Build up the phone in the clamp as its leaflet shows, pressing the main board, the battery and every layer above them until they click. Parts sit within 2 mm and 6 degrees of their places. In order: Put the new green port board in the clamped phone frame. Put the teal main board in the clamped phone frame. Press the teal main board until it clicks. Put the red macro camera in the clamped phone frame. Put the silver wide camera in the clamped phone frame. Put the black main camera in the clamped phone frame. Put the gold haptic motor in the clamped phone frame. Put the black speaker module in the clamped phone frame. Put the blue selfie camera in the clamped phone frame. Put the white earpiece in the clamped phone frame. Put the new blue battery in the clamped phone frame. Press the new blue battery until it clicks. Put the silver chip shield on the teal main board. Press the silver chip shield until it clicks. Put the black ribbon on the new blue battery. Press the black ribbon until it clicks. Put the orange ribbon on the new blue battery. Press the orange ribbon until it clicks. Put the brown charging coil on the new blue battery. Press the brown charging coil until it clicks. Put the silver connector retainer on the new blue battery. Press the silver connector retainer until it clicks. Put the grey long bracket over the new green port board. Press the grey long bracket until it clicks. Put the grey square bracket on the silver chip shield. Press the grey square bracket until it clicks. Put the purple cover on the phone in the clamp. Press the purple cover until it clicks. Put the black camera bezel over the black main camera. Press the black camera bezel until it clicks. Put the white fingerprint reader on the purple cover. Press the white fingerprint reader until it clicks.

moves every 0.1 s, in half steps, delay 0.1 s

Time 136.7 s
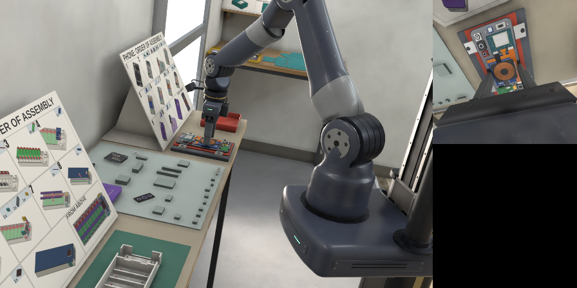C523 R513639589499600500519500598054e553519544

R500498500500500500484
hold
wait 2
R502500499
R501504497
R501508497
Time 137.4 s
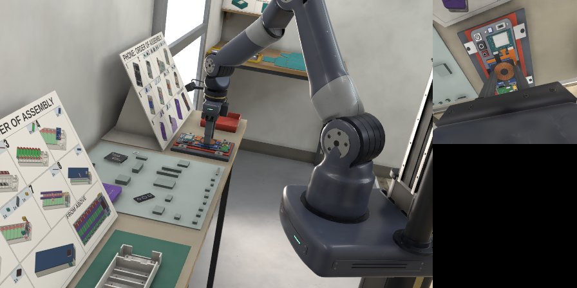C523 R513639589499600500519500598038e552519544

R499512498
R500516500
R500518500499500498500
R500516500
R500508500
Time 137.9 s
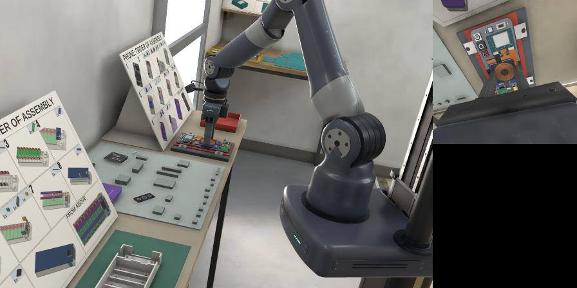C523 R513639589500600500519500598039e552519544

R500502500
hold
hold
R502482489501508502475
R504468478501520502500
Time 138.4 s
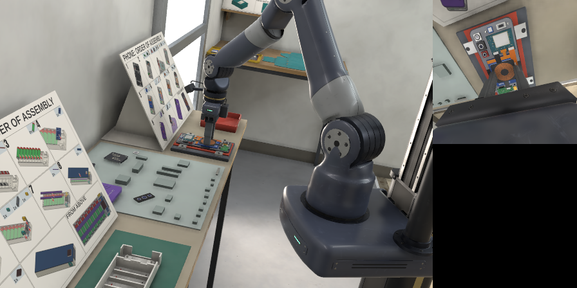C523 R513638588500600500522500598033e553518543

R508470461500538500500
R510486447500554500500
R512496439500560500500
R512498439498562501500
R510498440498562501500
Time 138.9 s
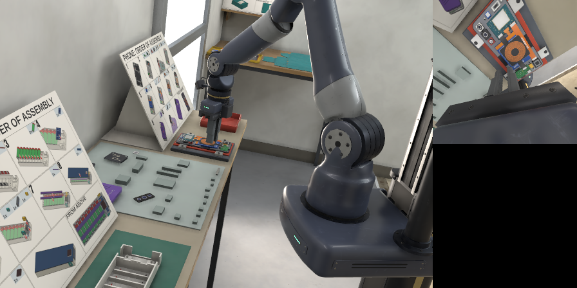C523 R516634574499600500564500577013e556512534

R512500439500562500500
R512500439500562500500
R513500441497562499500
R511500442497562499500
R511502442500562500500
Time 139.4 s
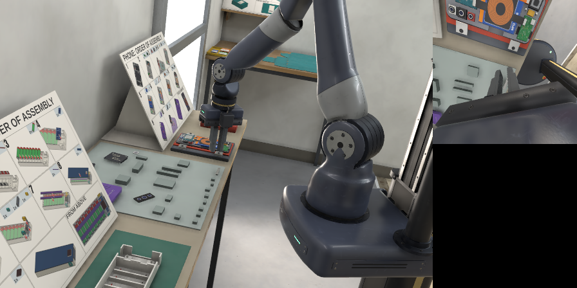C523 R519634558500600500596500529013e559508526

R510510443500562500500
R510520450498560501500
R507528467498546501500
R503532483500530500500
R502522496500514500500
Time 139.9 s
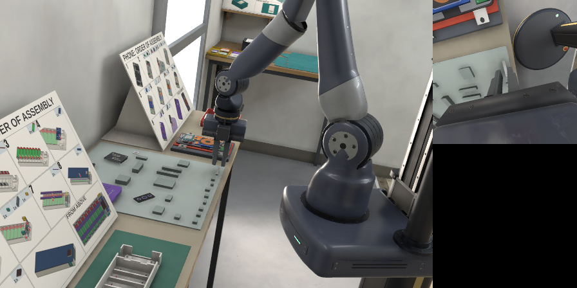C523 R520640547500600500598500482013e556508523

R502508499
hold
R500500500500500500500
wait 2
R500506500
R500512500
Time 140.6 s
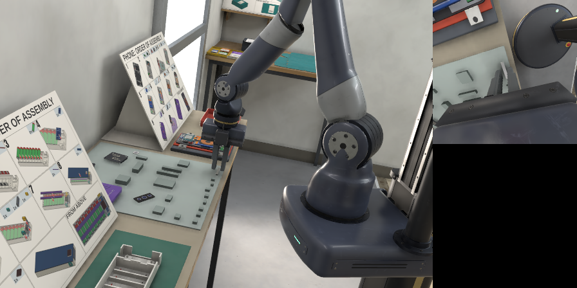C523 R521642547500600500598500480013e555509524

R500510500
hold
hold
R501500502500500500497
hold
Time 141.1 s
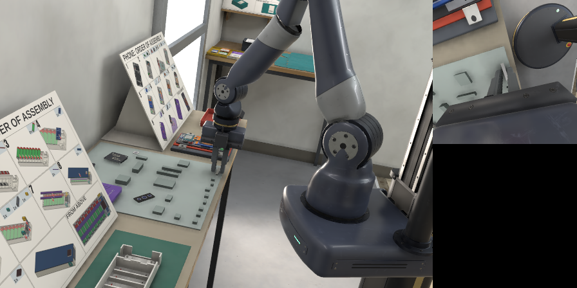C523 R521643547500600500598500480011e554510525

R500500500500500500497
hold
R500498500500500500497
hold
R500500500
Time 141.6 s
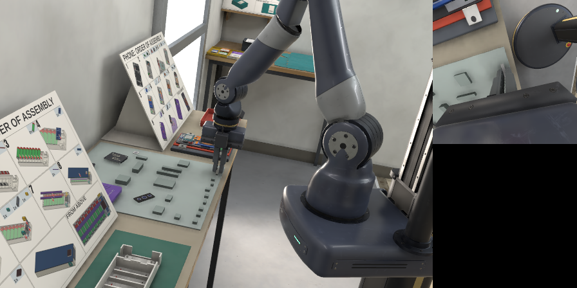C523 R521643547500600500598500480006e554510525

hold
R500500500500500500507
hold
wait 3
R498474504
R494450516
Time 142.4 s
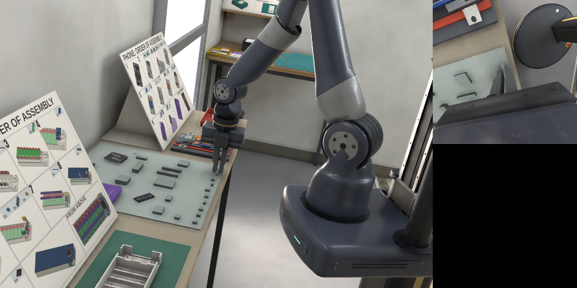C523 R521643547500600500598500480006e556509524

R482454548
R470474581
R462488598
R460496602
R461498603
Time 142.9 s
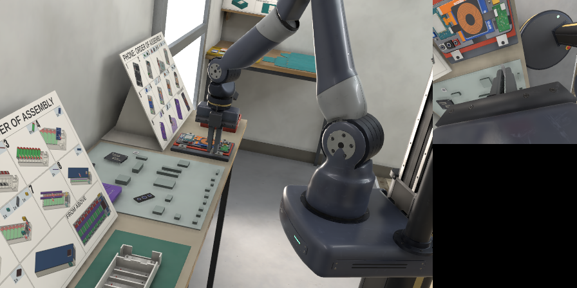C523 R513634566500600499598500480006e555512531

R462500601
R463502595
R467508583
R477518559
R490526528501500502500
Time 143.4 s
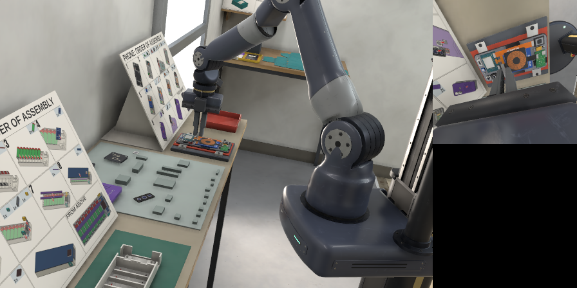C523 R504635591500600499598500480006e548522545

R497518509
hold
hold
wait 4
R501500497
hold
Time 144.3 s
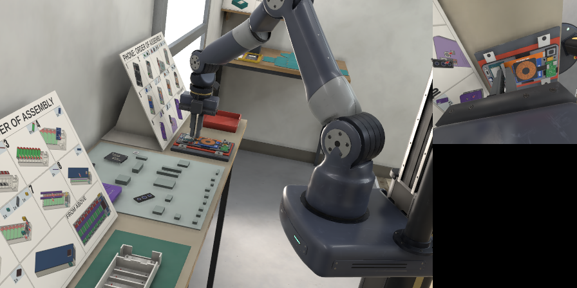C523 R503639593499600500598501480006e547524546

hold
R502498499
hold
R502500499
R502502499
R500504500
hold
R501502497
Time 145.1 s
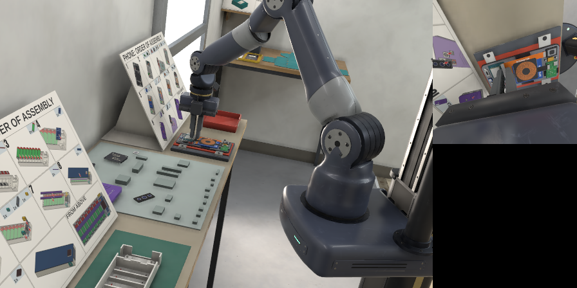C523 R503639593500600500598500480006e547524547

hold
hold
R502500499500500500510
R502500499500500500505
hold
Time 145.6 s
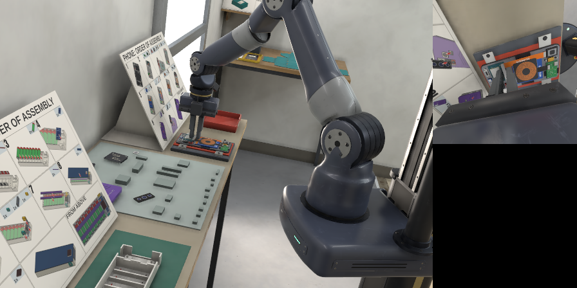C523 R503640593500600500598500480015e546524547

hold
hold
R500496500
R500492500
R500492500
hold
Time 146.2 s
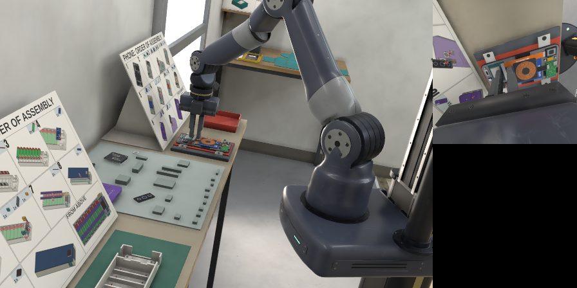C523 R503639593500600500598500480011e547524546

hold
hold
R502498499500500500489
hold
hold
R501500497
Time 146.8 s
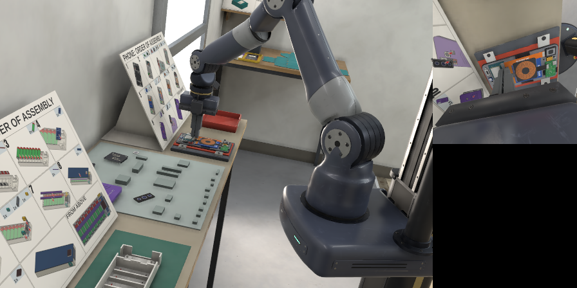C523 R503638593500600500598500480000e547524546

R501502497
R501506497
R501510497
R500514500
R500516500
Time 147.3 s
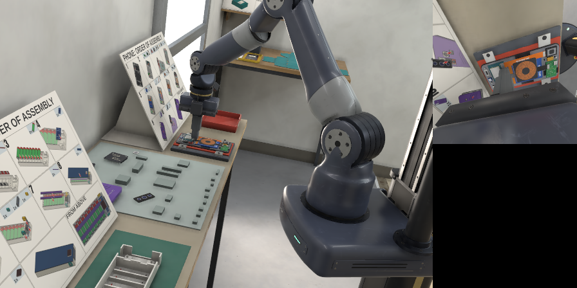C523 R503639593499600500598501480000e546524547

R500518500
R499512498
R499504498
R499502498
R499500498
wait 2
R502494499
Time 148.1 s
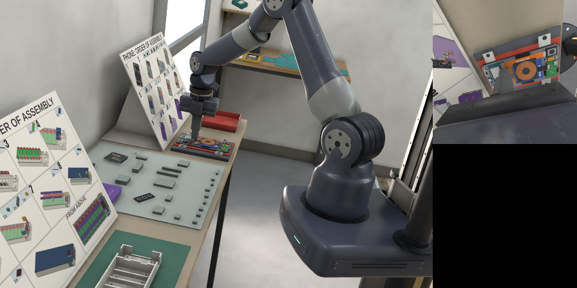C523 R503639593500600500598500480000e546524547

R502486499
hold
hold
hold
R494486477500498500540
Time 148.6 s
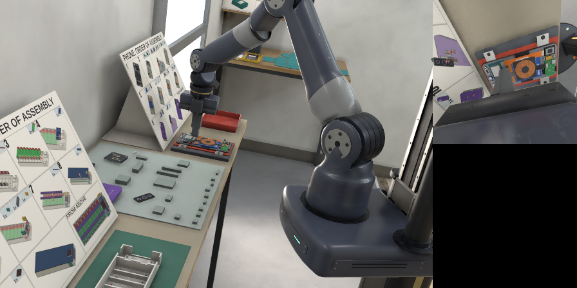C523 R503638593500600500598500480000e547523546

R488476453500494500540
R479478425501488502540
R472492405500484500540
R462496398500484500540
R451498403500484500540
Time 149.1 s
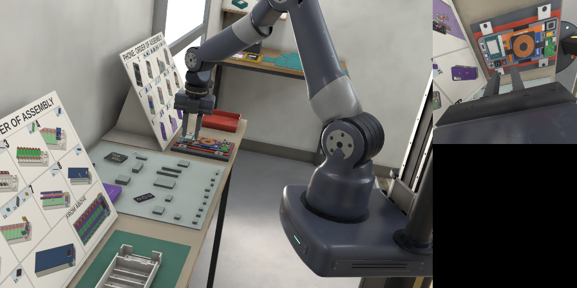C523 R497634575500600500599500490035e546518534

R437500410497482499540
R426500419497482499540
R419500427498488501540
R415500432500492500540
R412498434
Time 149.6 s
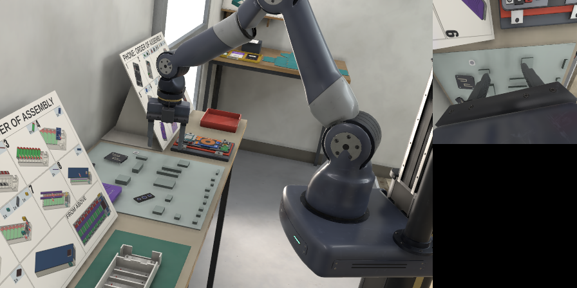C523 R478634553500600500600500504080e535521525

R412498434
R413500435499500503500
R413502435
R418510439
R431522448
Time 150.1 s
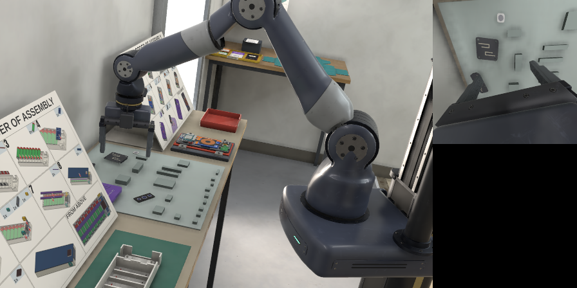C523 R454635535500600500600500505106e522531517

R458534466
R483536485
R496520498
R500506500
hold
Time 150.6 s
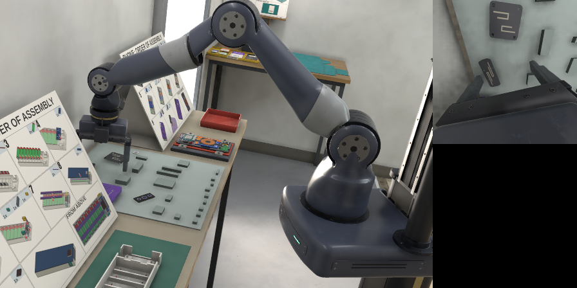C523 R445642529500600500600500505106e516537515

hold
hold
hold
R504498502
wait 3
R503506501
R503512501
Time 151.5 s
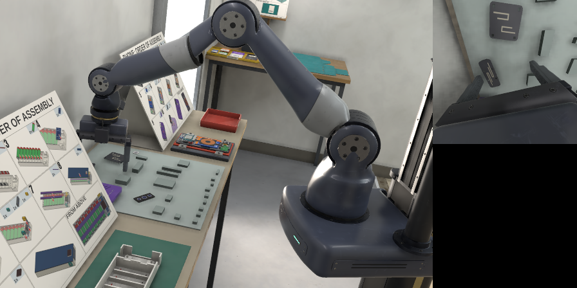C523 R446642529499600500600501505106e516538515

R503510501
hold
hold
hold
R501498502500500500495
hold
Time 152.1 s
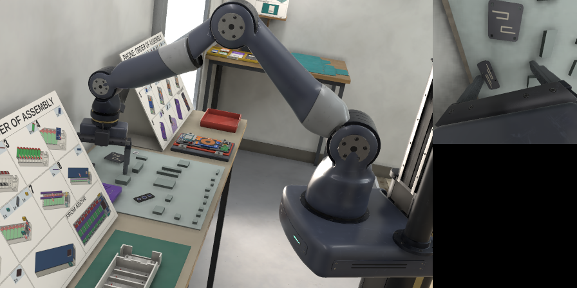C523 R446644529500600500600500505106e516538515

hold
R502500499500500500495
hold
R503498501500500500495
hold
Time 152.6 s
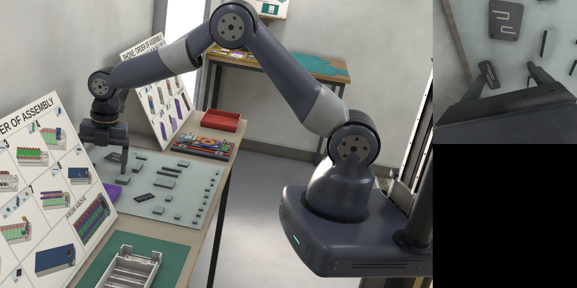C523 R446644529500600500600500505091e516538515

R503498501500500500495
hold
R502498499500500500495
hold
R502498499500500500495
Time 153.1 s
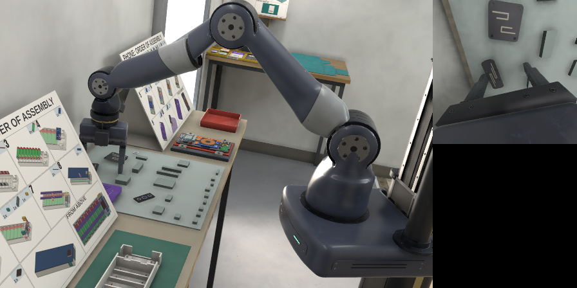C523 R446644529500600500600500505081e516538515

hold
R503498501500500500495
hold
R501498502500500500495
hold
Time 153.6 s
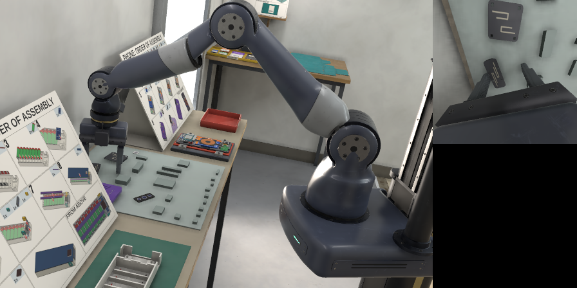C523 R446644529500600500600500505066e516538515

R503500501498500501495
hold
R503498501501500502495
hold
R502498499500500500495
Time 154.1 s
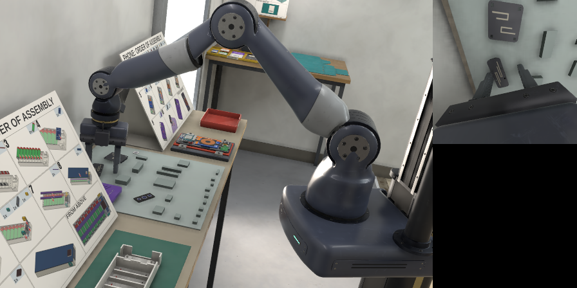C523 R446644529499600500600501505056e516538515

hold
R500498500500500500495
hold
R503498501500500500495
hold
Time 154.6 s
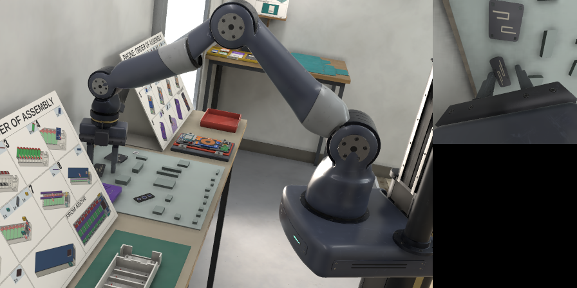C523 R446644529500600500600500505041e516538515

R503498501500500500495
hold
R502500499500500500495
hold
R501498502500500500495
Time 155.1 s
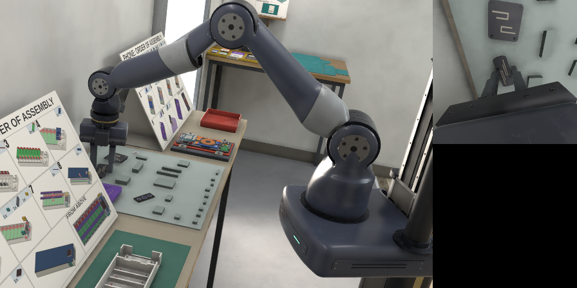C523 R446644529500600500600500505031e516538515

hold
R503498501500500500495
hold
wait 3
R505472504
R516446509500502500500
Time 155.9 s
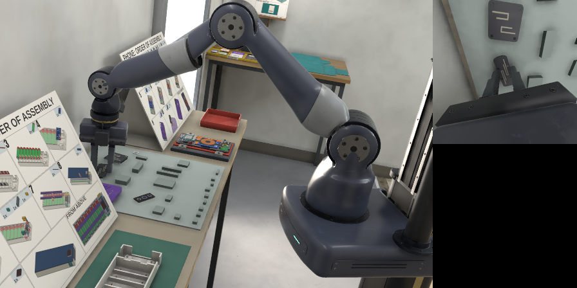C523 R446642529500600500600500505027e517537515

R543448529500506500500
R572468550500508500500
R587484562500508500500
R590494562500506500500
R591500564500506500500
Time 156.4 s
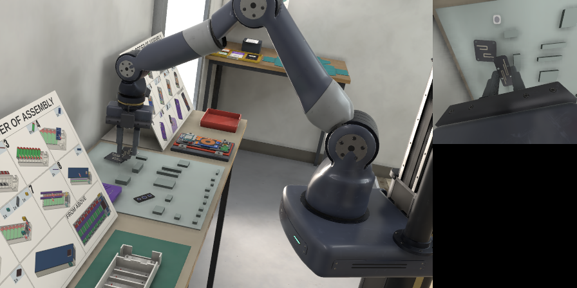C523 R464634542499600499600501499027e529525521

R591500564500508500500
R592500566502508499500
R590498562502508499500
R591498564502508499500
R591498564500508500500
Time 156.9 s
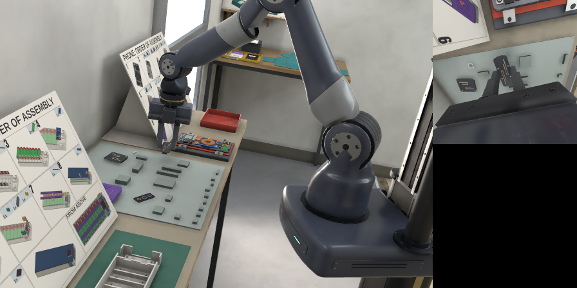C523 R489634560499600500600501491027e543517528

R590500562500508500500
R591500564502508499500
R590498565502506499500
R590500562501506497500
R586502560501508497500
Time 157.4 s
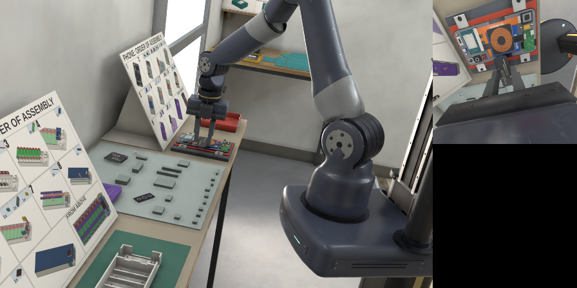C523 R513634577499600500599501485027e555514536

R577506554502508499500
R553514539
R529522522500502500500
R512518507
hold
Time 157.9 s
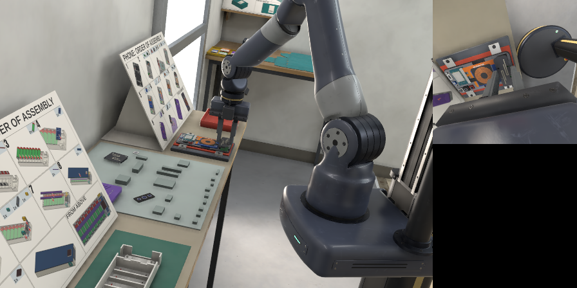C523 R526638586499600500598501481027e559515542

hold
hold
R500500500
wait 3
R501502497
R501504497
R500506500
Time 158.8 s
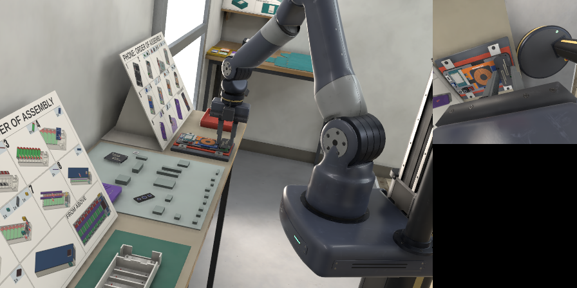C523 R526639586499600500598501481027e559515542

R500504500
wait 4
R499502498
hold
hold
R499502498500500500510
R499502498500500500505
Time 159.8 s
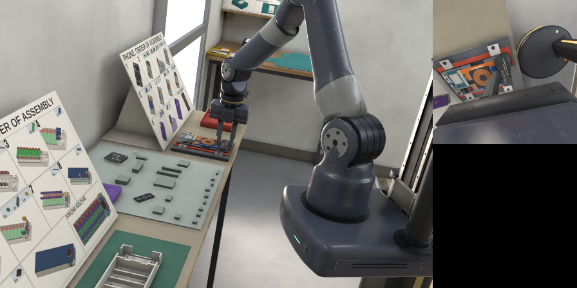C523 R526639586500600500598500481027e558515542

hold
hold
hold
R500496500
R502490499
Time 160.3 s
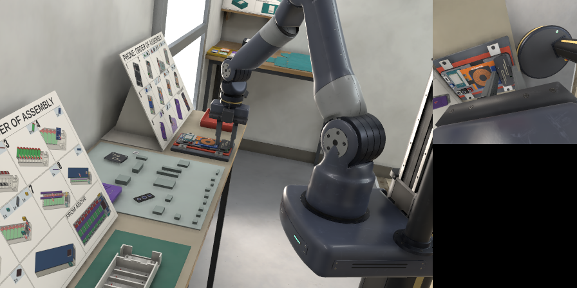C523 R526640586500600500598500481032e558515542

hold
hold
hold
R500500500500500500484
hold
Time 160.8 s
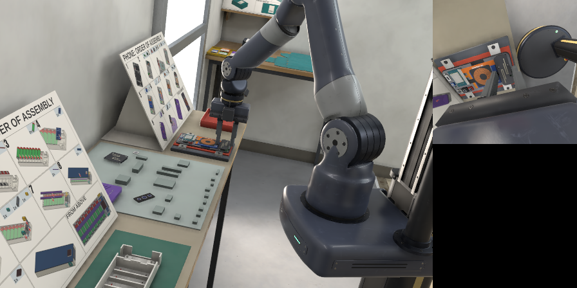C523 R526638586500600500598500481031e559515542

hold
hold
hold
R500502500
R500508500
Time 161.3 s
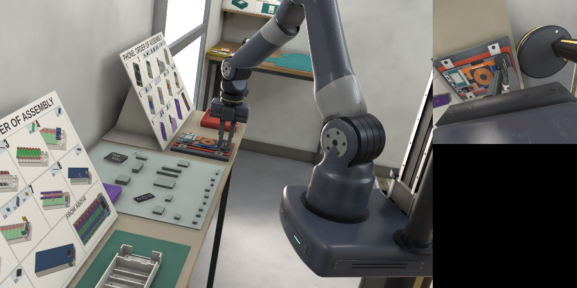C523 R526639586500600500598500481016e559515542

R499512498
R499518498
hold
hold
R499510498
R499504498
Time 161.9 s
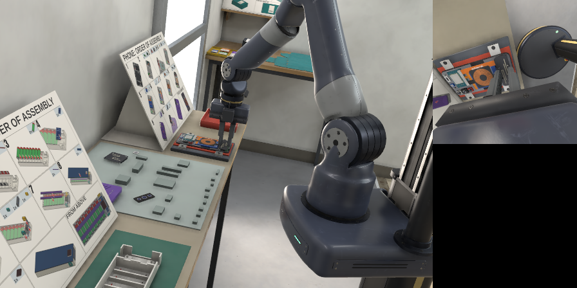C523 R526639586500600500598500481016e558515542

R499502498
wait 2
R499494498
R499488498
hold
R502496499
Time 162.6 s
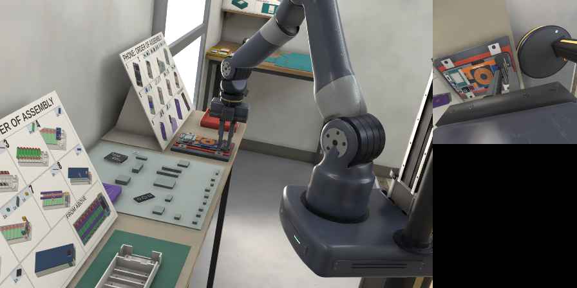C523 R525638586500600500598500481016e559515541

hold
hold
R481488489500500500540
R458478473
R433482458
R414490447
